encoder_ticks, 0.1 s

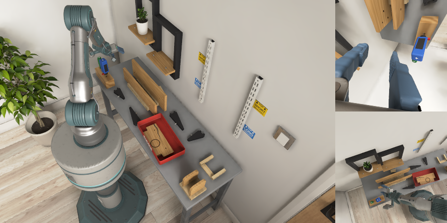R joints -38 37 112 29 -12 -47, 570 392 304, 58 33 -75, -72 63 -28, 55. Torso joints 266. Base. Camera -306 -725 1373, 51 38 -77, 61 -79 2
1613,2468,3326,2381,1909,1512,55,266,0,0,2048

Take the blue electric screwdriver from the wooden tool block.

1598,2494,3256,2327,2071,1551,55,266,0,0,2048
